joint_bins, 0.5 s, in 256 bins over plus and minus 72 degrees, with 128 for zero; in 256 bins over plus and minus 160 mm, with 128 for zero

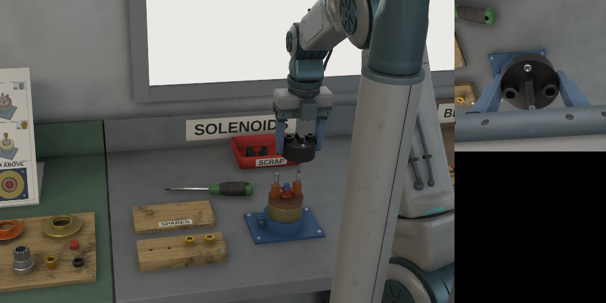R joints -27 22 -20 101 8 59 -4, 540 93 167, 1 0 -100, 14 -99 0, 71. Torso joints 496. Base. Camera -546 326 730, 88 -7 -47, -6 -100 3

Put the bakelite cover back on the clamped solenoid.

120 119 130 141 124 124 138 142 128 128 128 128
